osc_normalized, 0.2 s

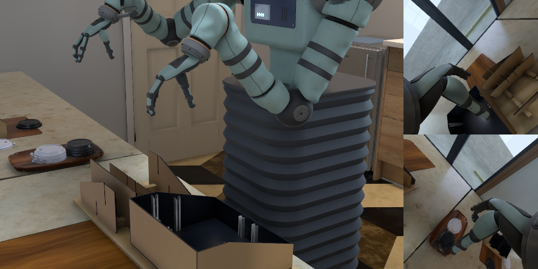R 444 -346 312, 0 0 -100, 100 0 0, 81, tips 13 -10 103, 18 89 104, 3 90 105. L 450 130 273, -1 0 -100, -100 0 1, 81, tips 13 10 103, 18 -89 104, 3 -90 105. Base. Camera 962 1103 556, -49 -82 -30, -86 52 0

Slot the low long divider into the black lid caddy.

[-0.001, -0.002, 0.000, 0.000, 0.000, 0.000, -1.00, 0.000, 0.000, 0.000, 0.000, 0.000, 0.000, 0.000, 0.000, 0.000, -0.001, -0.003, 0.001, 0.000, 0.000, 0.000, -1.00, 0.000, 0.000, 0.000, 0.000, 0.000, 0.000, 0.000, 0.000, 0.000, 0.073, -0.091, 0.006]
